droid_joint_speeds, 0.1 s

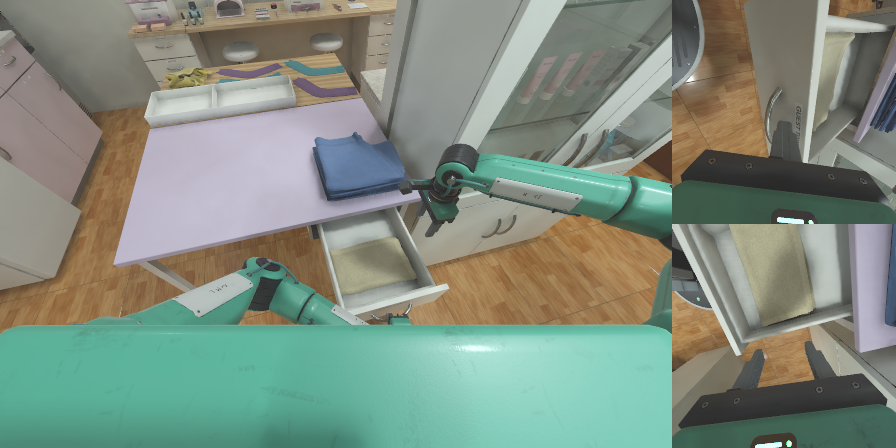R joints 73 55 -90 116 -104 82 142, 498 -252 934, -1 1 -100, 99 17 0, 60. L joints 39 -8 -115 99 0 -107 24, 278 -157 776, 67 -2 -74, 74 -2 67, 0. Torso joints 711. Base. Head 0 56. Camera 125 -3 1489, 55 0 -83, 0 -100 0

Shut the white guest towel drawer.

[0.00, 0.00, 0.00, 0.00, 0.00, 0.00, 0.00, 0.45, 0.06, 0.06, 0.05, -0.01, 0.03, 0.10, -0.04, 1.00, 0.000, 0.000, 0.000, 0.00, 0.00, 0.00]
